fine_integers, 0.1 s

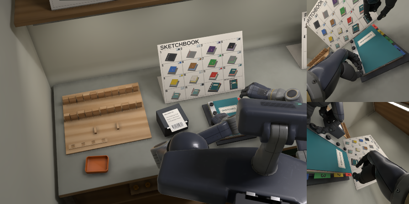R 659 27 97, 38 41 -83, 4 89 46, 9, tips 15 30 124, 15 64 126, 6 44 74, -10 40 66, -21 39 60. L 479 107 61, 0 1 -100, -89 -46 0, 17, tips 15 -31 124, 24 -63 125, 6 -63 125, -10 -40 66, -21 -39 59. Base. Camera -494 141 1422, 61 18 -77, 23 -97 -4
65882,2653,9664,1794,26900,6373,913,1488,2956,12417,1524,6359,12554,640,4379,7410,-962,4002,6617,-2127,3934,5960,47885,10673,6055,-26786,16289,99,1722,1509,-3065,12426,2399,-6274,12532,620,-6301,12507,-996,-4002,6606,-2147,-3943,5935,0,0,0

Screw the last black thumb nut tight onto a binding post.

65880,2666,9663,1792,26900,6367,910,1489,2993,12424,1553,6366,12572,636,4368,7407,-964,4003,6575,-2109,3935,5967,47851,10729,6097,-25822,17783,105,1557,1509,-2965,12426,2299,-6274,12532,620,-6401,12507,-1000,-3993,6605,-2120,-3949,5877,-6,7,7
